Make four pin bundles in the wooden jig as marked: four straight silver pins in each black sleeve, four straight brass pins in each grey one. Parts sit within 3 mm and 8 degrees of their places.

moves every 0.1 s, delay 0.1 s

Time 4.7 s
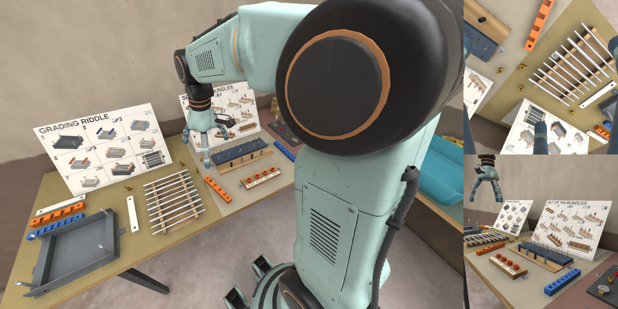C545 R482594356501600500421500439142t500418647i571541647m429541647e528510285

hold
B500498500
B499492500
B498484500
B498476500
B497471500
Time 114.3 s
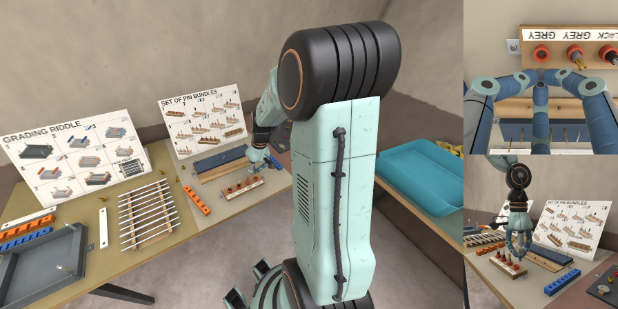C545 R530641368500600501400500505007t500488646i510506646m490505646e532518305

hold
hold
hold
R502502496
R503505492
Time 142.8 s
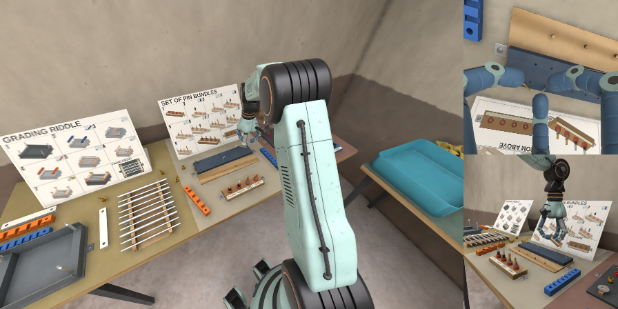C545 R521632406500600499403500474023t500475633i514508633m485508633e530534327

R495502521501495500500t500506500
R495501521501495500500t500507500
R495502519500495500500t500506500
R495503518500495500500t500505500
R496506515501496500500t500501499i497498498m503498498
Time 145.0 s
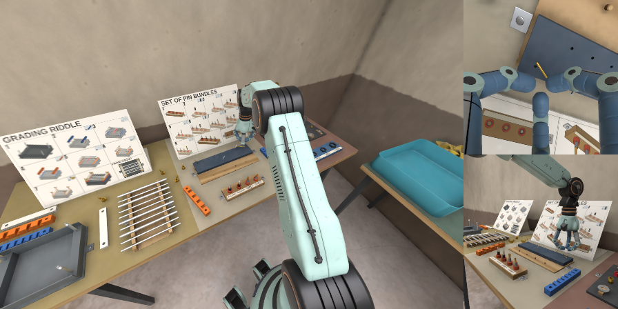C545 R520647420500600500407500464013t500485632i512507633m487507633e529551340

R500514500
R500509500
R500504500
hold
hold
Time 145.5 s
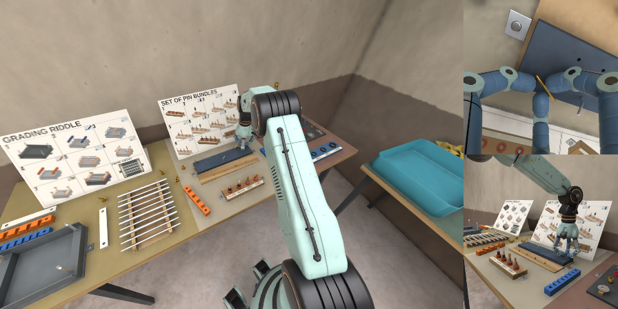C545 R520652420500600500407500464013t500485632i512507633m487507633e529553341

hold
R500501500
R501502499
R501503499
R500503500
R500503500
R500503500
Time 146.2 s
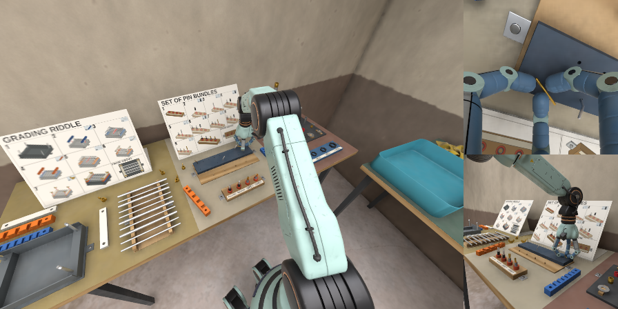C545 R520653420500600500407500464012t500485632i512507633m488507632e529553342

hold
hold
R500501500t500505500i496497500m503498502
hold
Rt500499500i496497500m503498501
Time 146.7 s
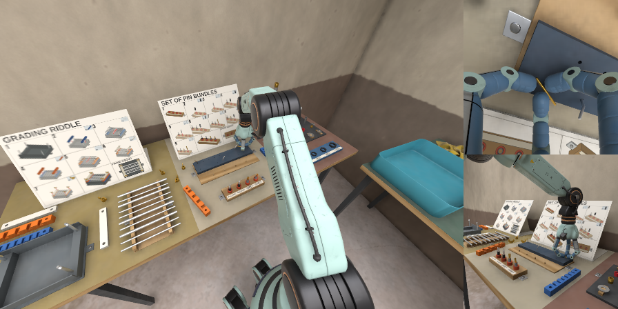C545 R520653420500600500407500464006t500488633i510506633m491506632e529553342

R500500499t500497500i495497500m503498501
R501497499i495498500m503498501
R501493500i496498500m503498501
R500491500t500502499i498499498m502499499
R500490500t500505498i495497495m505498496
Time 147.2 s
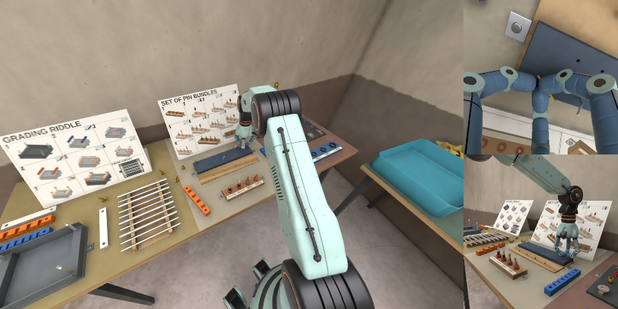C545 R520651420500600500407500464003t500486633i506503634m493503633e529552341

R500485500t500505500i497499499m503499499
R500480500t500504501
R500476500t500504500
R500474500t500506499
R500483500t500502499i496498497m503499498
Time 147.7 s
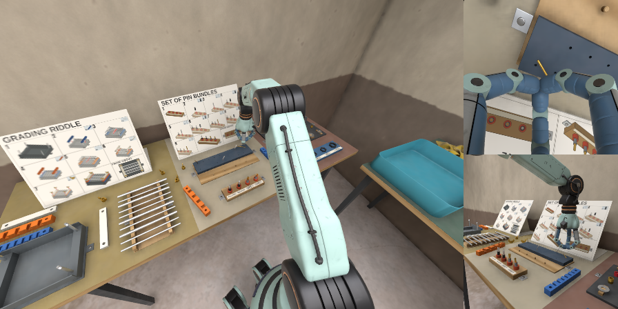C545 R520640420500600500407500464000t500491633i506503635m494503634e529547338

R500494500t500503498i494497496m505497497
hold
hold
R500504500
R500508500500501501500t500501498i498499497m502499497
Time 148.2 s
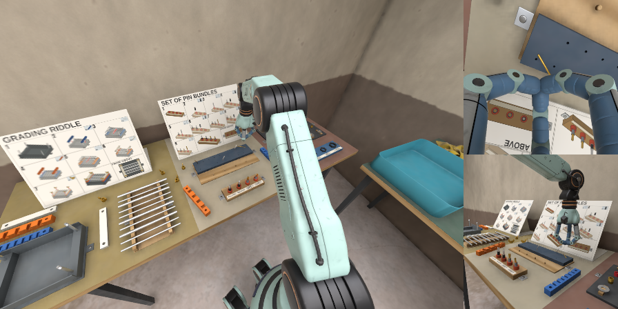C545 R520639420500600500407500464000t500492633i506503634m494503634e529547338

R500513500499502501500t500497499i504502498m497502498
R500516500499502500500t500494499i507504498m493504499
R499518500500502500500t500495500
R499517500501502500500
R500516500m499501500
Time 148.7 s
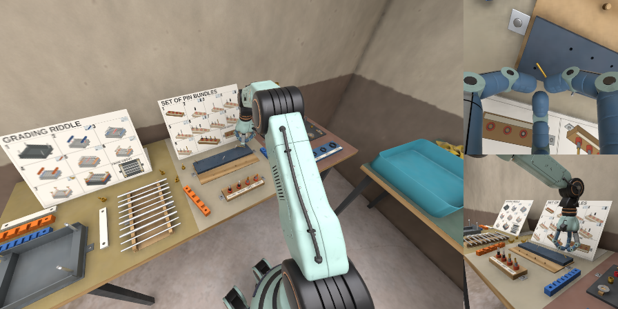C545 R520647420500600500406500467012t500486632i512507632m487507633e529551340

R500513500
R500511500
R500508500
hold
hold
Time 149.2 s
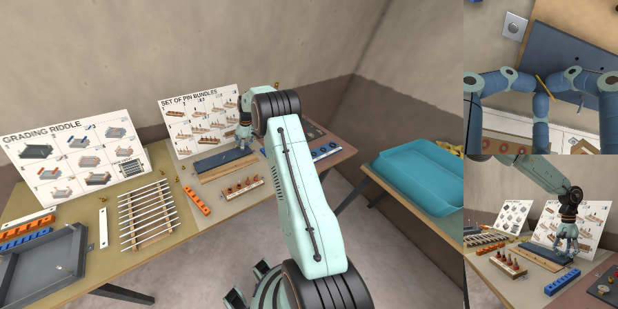C545 R520652420500600500406500467013t500486633i513507632m487507633e529552341

hold
R500501500
R500502499
R500503499
R500503500
R500503501
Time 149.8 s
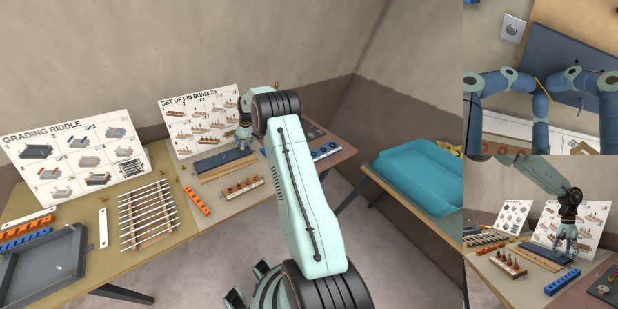C545 R520653420500600500406500467013t500486632i513507632m488507632e529553341

R500503500
Rt500499501m499500501
hold
hold
R500502500t500504501i496498500m503498501
R500501500
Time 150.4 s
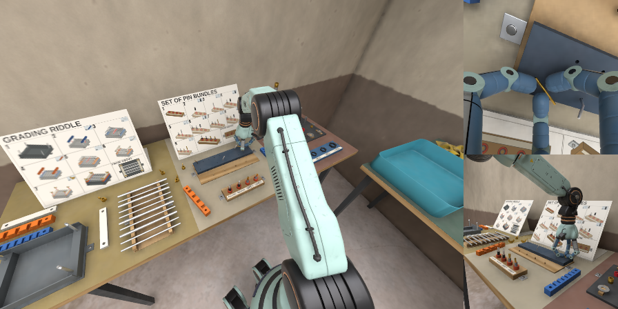C545 R520653420500600500406500467012t500486632i513507632m488507632e529553341

Rt500504501i496498500m504498501
Rt500504501i496498500m504498501
Rt500504500i496498500m504498500
Rt500504500i496498500m504498500
Rt500501500i498499499m501499499
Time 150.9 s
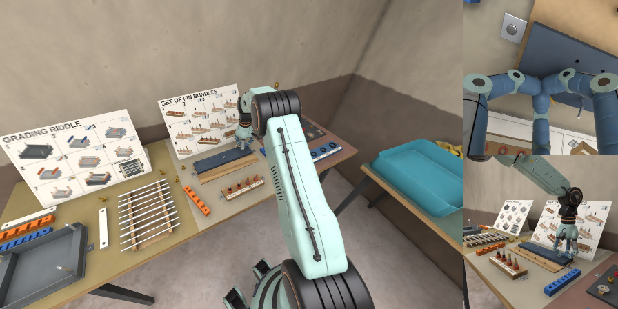C545 R520653420500600500406500467000t500493633i507504633m493505633e529553341

Rt500503498i495497496m504497497
Rt500504497i494497495m505496496
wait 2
R500500500
R500498500
R500496500
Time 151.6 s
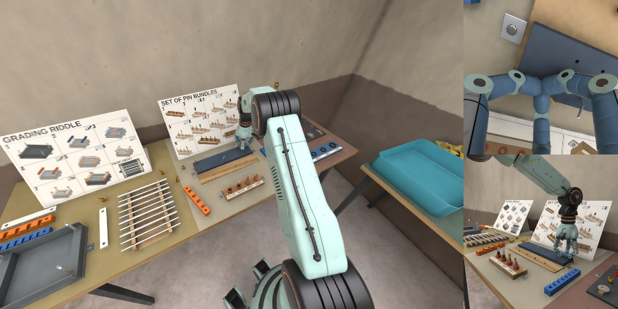C545 R520653420500600500406500467000t500493632i507504633m494505632e529553341

R500494500
hold
hold
hold
R500500501t500502498i496498497m504497497
R500500502t500498499i501500498m499499498
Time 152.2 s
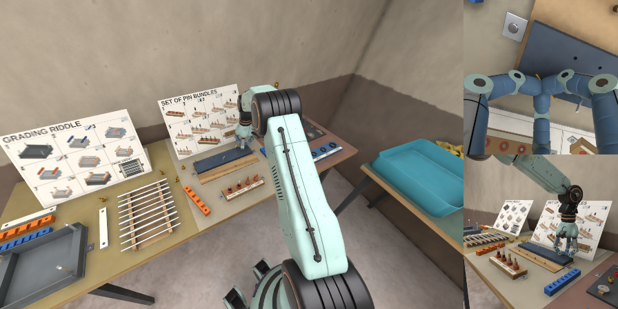C545 R520651420500600500406500467000t500493632i507504633m494505632e529552341

Rt500493500i505503499m494502500
Rt500491501i507504500m492504501
hold
hold
R500502500
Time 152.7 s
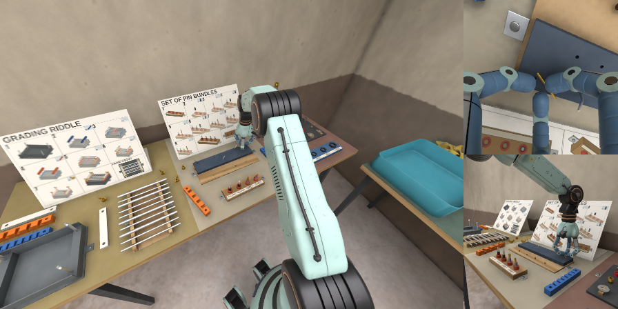C545 R520651420500600500406500467015t500484633i513508632m486508633e529552341

R500503500
R500504500
R500504500
R500504500
R500503500
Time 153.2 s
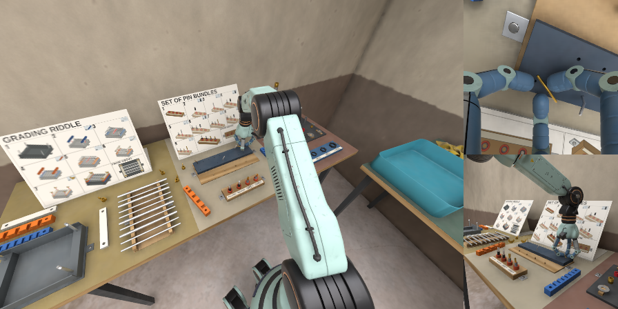C545 R520653420500600500406500467017t500483633i514508632m486508633e529553342

R500503500
hold
R500502500
hold
Rm500499500
Rt500501500
Rt500505500i496498500m504497500
hold
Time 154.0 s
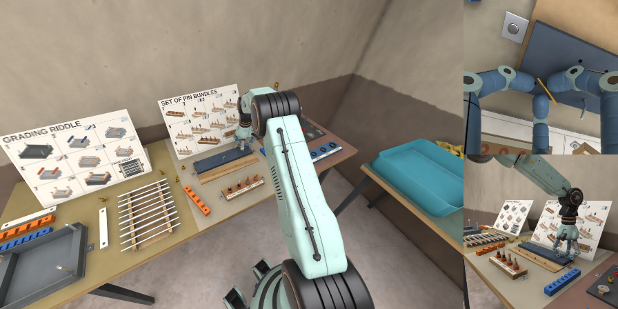C545 R520654420500600500406500467014t500485632i513508632m487507632e529553342

R500501500t500504500i496498500m504498500
Rt500504500i496498500m504498500
Rt500504500i496498500m504498500
Rt500504500i496498500m504498500
Rt500504500i501500500m504498500
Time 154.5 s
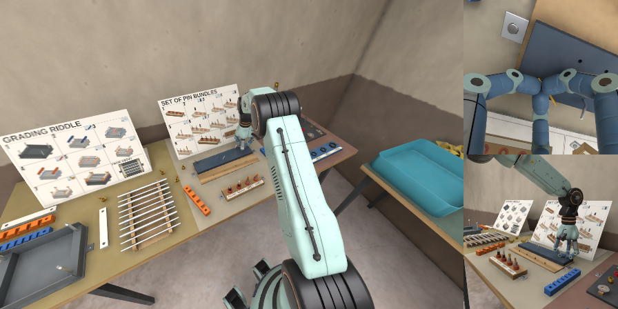C545 R520654420500600500406500467002t500492633i508505632m492504633e529553342

Rt500501500i500499500m501500500
Rt500502498i497498498m503498497
Rt500502497i495497496m504498496
Ri495497497
hold
hold
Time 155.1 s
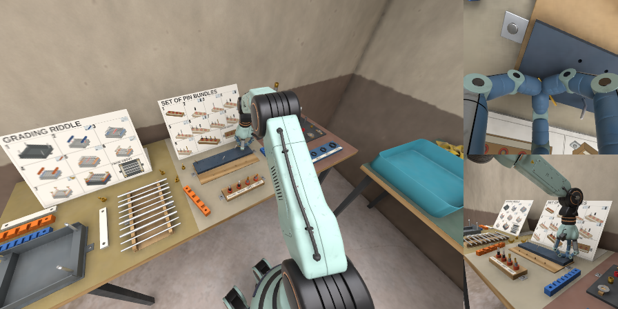C545 R520654420500600500406500467001t500492632i508505632m493504632e529554342

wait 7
R500497500
R500493500
R500490500
R500489500
R500485500
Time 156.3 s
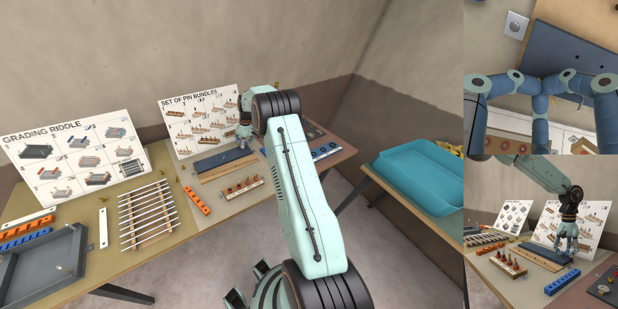C545 R520650420500600500406500467001t500492632i508505632m493504632e529552341

R500480500
R500475500
R500475500
R500483500
hold
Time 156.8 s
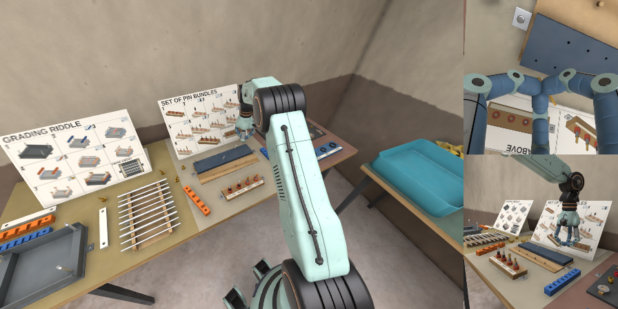C545 R520639420500600500406500467001t500492632i508505632m493504632e529547338

R500500500499500500500
hold
hold
R500494500
R500486500
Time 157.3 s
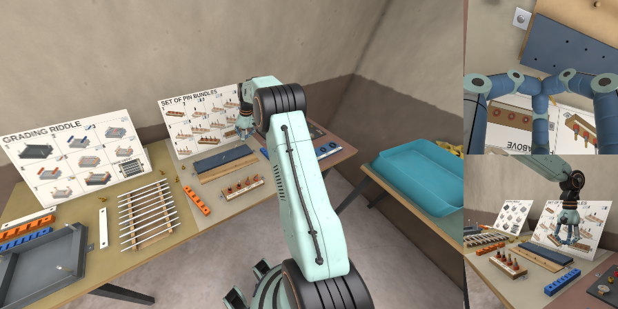C545 R520638420500600500406500467001t500492632i508505632m493504632e530548338

R501478497
R502475494500502500500
R502481494500508500500
R501490494500513500500
R501496493500516500500
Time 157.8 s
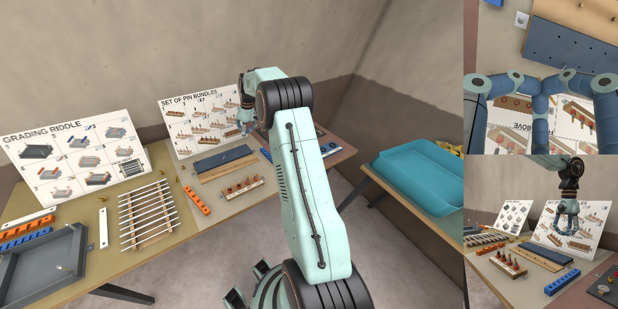C545 R521628418500600500403500478001t500492632i508505632m493504632e530542334

R501497491499518500500
R502498490499519500500
R503499490500518500500
R503498489500518500500
R502499488499519500500
